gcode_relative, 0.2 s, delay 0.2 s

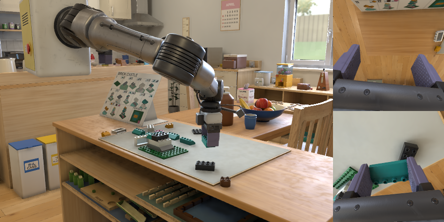R 420 -377 100, 4 7 -100, -37 -92 -8, 62. L 372 525 334, 0 0 -100, 0 -100 0, 94. Base. Camera -235 -1213 413, 49 85 -20, 87 -50 -1

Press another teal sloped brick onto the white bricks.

T1 G91 G1 X-14.0 Y45.2 Z3.9 A-0.8 B0.6 C-12.3 S50.4
